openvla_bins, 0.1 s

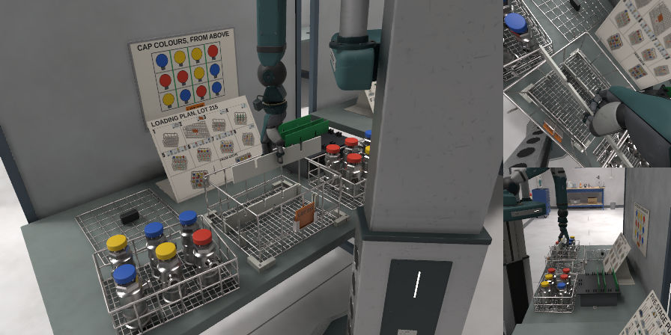R 91 -21 1017, 49 87 -8, -44 32 84, 0, tips 20 61 115, 23 71 97, 5 72 103. Base. Camera 1443, -6 -88 -46

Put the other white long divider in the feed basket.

127 129 128 128 126 127 0 128 128 128 128 128 128 128 128 128 128 128 128
